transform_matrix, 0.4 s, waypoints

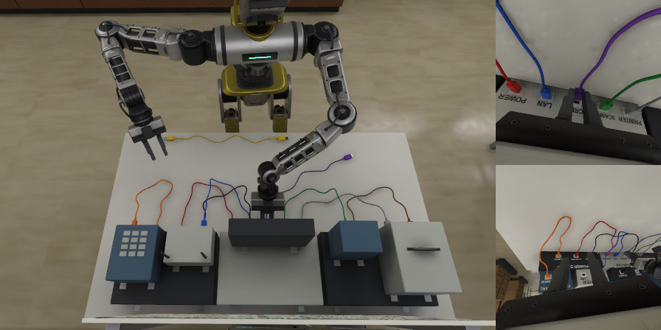R 359 -369 975, 56 20 -80, -35 94 -1, 33. L 594 -13 837, 57 -5 -82, 8 100 0, 17. Base. Camera 861 -89 1864, -44 2 -90, 8 100 -1
right matrix: -0.752 -0.347 0.561 0.359 -0.281 0.938 0.203 -0.369 -0.597 -0.005 -0.803 0.975; gripper: 0.033
left matrix: -0.814 0.085 0.574 0.594 0.068 0.996 -0.051 -0.013 -0.576 -0.003 -0.817 0.837; gripper: 0.017
base: 0.000 0.000 0.000

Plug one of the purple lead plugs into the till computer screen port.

right matrix: -0.752 -0.347 0.561 0.359 -0.281 0.938 0.204 -0.369 -0.597 -0.005 -0.802 0.976
left matrix: -0.814 0.090 0.574 0.598 0.072 0.996 -0.054 -0.013 -0.577 -0.003 -0.817 0.837; gripper: 0.000
